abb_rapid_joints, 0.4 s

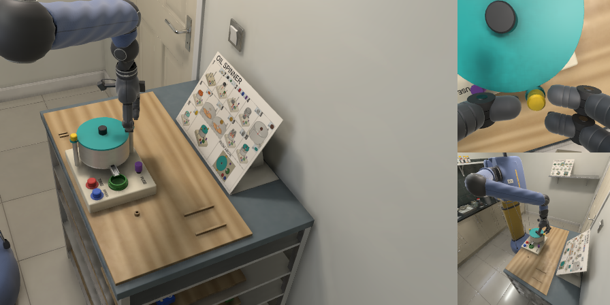R joints 94 27 -112 98 -68 -1 74, 776 -95 173, 4 2 -100, 6 100 2, 24, tips 0 -24 158, 15 22 160, -15 22 160. Torso joints 911. Base. Camera 807 -1327 1141, 17 74 -65, 98 -14 11
MoveAbsJ [94.5,27.2,-112.1,98.2,-68.0,-0.9,73.7], vmax, fine, tool0;
g_MoveTo 23.8;
Set_thumb [0.0,-24.0,158.3];
Set_index [15.2,22.4,159.7];
Set_middle [-15.2,22.4,159.7];
Set_torso [911.4];
Set_base [0.0,0.0,0.0];

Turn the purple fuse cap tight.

MoveAbsJ [95.9,30.5,-111.7,97.7,-69.9,1.1,70.9], vmax, fine, tool0;
g_MoveTo 25.1;
Set_thumb [0.0,-24.6,158.2];
Set_index [15.2,23.1,159.7];
Set_middle [-15.2,23.2,159.6];
